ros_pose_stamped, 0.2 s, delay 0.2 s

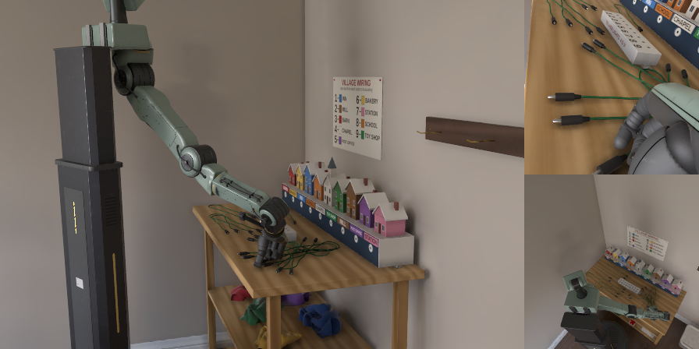R 215 -491 -2, -12 28 -95, 91 40 0, 23, tips 23 27 129, 22 86 130, 8 52 89, -13 48 80. Base. Camera -1096 -1793 613, 70 69 -17, 70 -71 -2
pose: {position: {x: 0.2145, y: -0.4911, z: -0.0023}, orientation: {x: -0.539, y: -0.828, z: -0.086, w: 0.130}}
gripper: {position: 0.0233}
thumb: {thumb_x: 0.0226, thumb_y: 0.0266, thumb_z: 0.1285}
index: {index_x: 0.0223, index_y: 0.0859, index_z: 0.1301}
middle: {middle_x: 0.0078, middle_y: 0.0522, middle_z: 0.0893}
ring: {ring_x: -0.0132, ring_y: 0.0484, ring_z: 0.0795}
base: {forward: 0.0000, left: 0.0000, turn_left: 0.000}

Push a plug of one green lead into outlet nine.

pose: {position: {x: 0.2144, y: -0.4904, z: -0.0048}, orientation: {x: -0.539, y: -0.828, z: -0.086, w: 0.131}}
gripper: {position: 0.0050}
thumb: {thumb_x: 0.0222, thumb_y: 0.0378, thumb_z: 0.1285}
index: {index_x: 0.0238, index_y: 0.0738, index_z: 0.1301}
middle: {middle_x: 0.0078, middle_y: 0.0521, middle_z: 0.0893}
ring: {ring_x: -0.0132, ring_y: 0.0483, ring_z: 0.0802}
